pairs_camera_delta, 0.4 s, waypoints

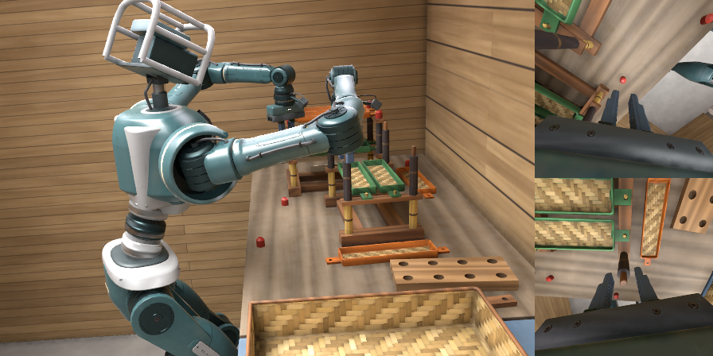R 210 -57 1472, 8 94 32, 30 28 -91, 36. L 64 -117 1765, 8 95 32, -90 20 -39, 18. Base. Camera 1478, -8 -95 -31

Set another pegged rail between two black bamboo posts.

R: position x=+16 y=-28 z=-30 rotation rx=+0.8 ry=+9.5 rz=+3.2 grip=+14 | L: position x=+0 y=+0 z=+0 | base forward=+0 left=+0 turn_left=+0.0
